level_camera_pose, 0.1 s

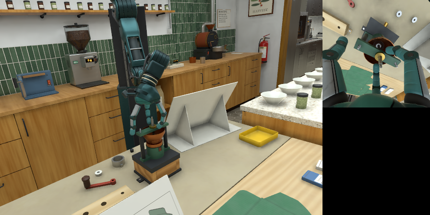R -68 317 751, 0 100 1, 77 -1 64, 84, tips 0 -81 153, 30 17 152, -30 17 152. Base. Camera 1334, -3 32 95, 100 8 0
R483579438500600501577499564084t500500500i500500500m500500500 B500500500

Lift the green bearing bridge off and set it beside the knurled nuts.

R483583438500600500577499564084t500500499m501500500
